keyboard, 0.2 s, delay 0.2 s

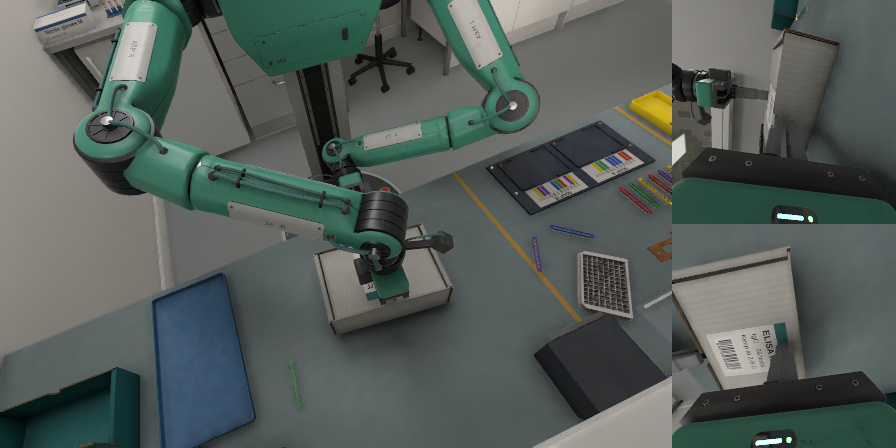R 5 601 265, 1 100 -1, 24 -1 -97, 0. L -27 629 409, 23 17 -96, -4 99 17, 8. Base. Camera 689, -12 81 57, 99 14 0

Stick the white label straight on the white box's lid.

R> a5 w19 L> s1
